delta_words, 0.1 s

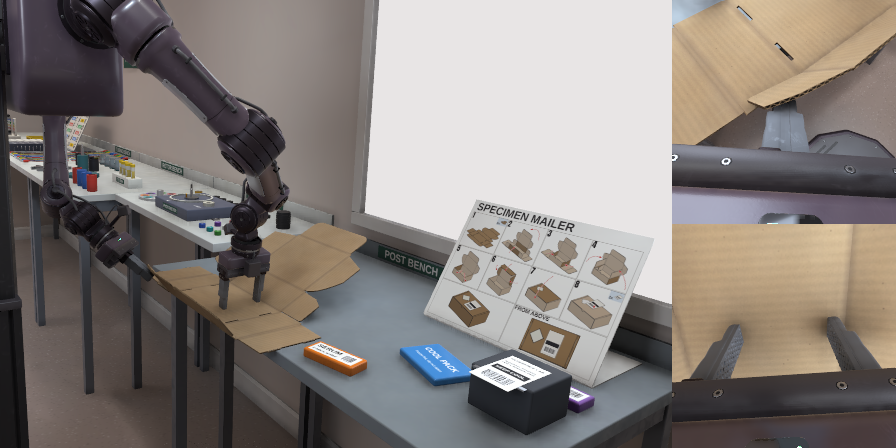R -194 489 1335, -9 99 11, 76 0 65, 79. L -433 471 1424, 78 62 -6, -10 3 -99, 0. Base. Camera 505, 1 22 98, 100 -6 0

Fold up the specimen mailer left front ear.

R left 4 down 12 near 3 tipaway 0 open 1 L right 20 up 13 away 12 tipaway 0 B500500500
